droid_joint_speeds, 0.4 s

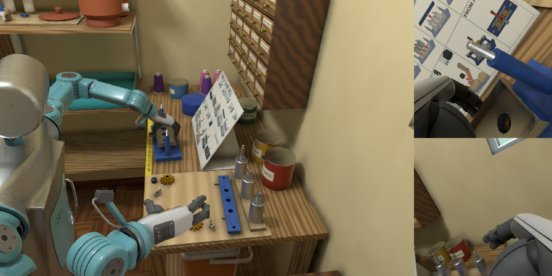R joints 43 35 17 138 75 -90 81, 443 -197 1148, 17 90 -40, 98 -18 2, 96, tips 15 -12 123, 21 106 124, 4 106 125. L joints 83 88 -80 119 51 -62 36, 483 469 907, 0 30 -95, -100 0 0, 74, tips 16 -2 125, 21 -91 125, 4 -91 125. Torso joints 237. Base. Camera 393 -677 1616, 20 82 -54, 98 -22 3

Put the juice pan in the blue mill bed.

[0.00, 0.00, 0.00, 0.00, 0.00, 0.00, 0.00, 0.00, 0.000, 0.000, 0.000, 0.000, 0.000, 0.000, 0.000, 0.000, 0.000, -0.09, -0.02, -0.05, -0.02, -0.12, 0.09, 0.09, 0.38, 0.000, 0.000, 0.000, 0.000, 0.000, 0.000, 0.000, 0.000, 0.000, 0.000, 0.000, 0.000, 0.000]
